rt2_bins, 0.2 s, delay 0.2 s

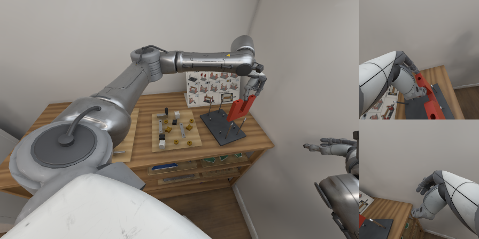R 588 -188 307, 50 50 -70, 70 -71 -1, 50, tips 13 18 134, 25 84 135, 6 84 136, -11 84 132. L 721 67 309, -13 -13 -98, -87 49 5, 25, tips 14 -21 134, 16 -76 135, 7 -49 68, -11 -46 61. Base. Head 36 47. Camera 122 46 690, 55 40 -73, 59 -81 0

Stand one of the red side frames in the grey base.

0 128 128 128 128 128 128 133 128 128 128 128 128 128 128 128 128 128 128 128 129 125 126 127 129 125 232 128 128 128 128 128 128 128 128 128 128 128 128 128 128 128 128 128
